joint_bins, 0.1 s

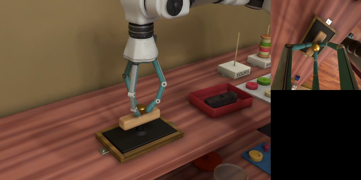R joints 106 14 -89 110 101 -90 -85, 483 98 90, 0 0 -100, -100 -1 0, 25, tips 0 -21 198, 16 9 198, -16 8 199. Torso joints 292. Camera -106 564 526, 71 -54 -45, -61 -79 0

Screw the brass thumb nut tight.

130 127 126 128 129 129 170 15 128 128 128 128 128 128 128 128 128 128
